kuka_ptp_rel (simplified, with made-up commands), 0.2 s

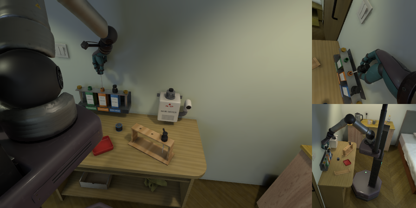R joints -43 48 -38 97 -89 -49 70, 558 232 314, 3 2 -100, 48 87 3, 23, tips 15 26 124, 24 63 125, 6 64 125, -10 43 56, -22 42 51. Torso joints 779. Base. Camera -127 -327 676, 79 25 -55, 35 -93 8

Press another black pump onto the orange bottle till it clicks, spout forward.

PTP_REL {A1 0.02, A2 0.01, A3 0.02, A4 0.02, A5 0.03, A6 0.01, A7 -0.05}
GRIP(7.9)
